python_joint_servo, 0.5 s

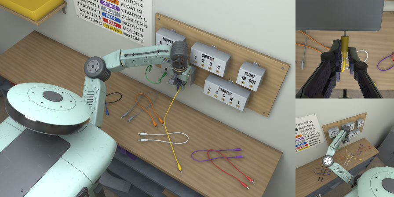R joints -36 115 72 92 -107 -101 -63, 728 -132 257, 17 0 -99, 1 -100 0, 11. Torso joints 610. Base. Camera -202 -593 1410, 52 37 -77, 56 -83 -1
arm.servo_j([-0.623, 2.001, 1.257, 1.607, -1.872, -1.765, -1.092])
arm.gripper.move(0.011)
torso.move(0.610)
base.move(0.000, 0.000, 0.000)

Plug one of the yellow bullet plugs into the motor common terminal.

arm.servo_j([-0.612, 1.995, 1.267, 1.582, -1.844, -1.754, -1.070])
arm.gripper.move(0.000)
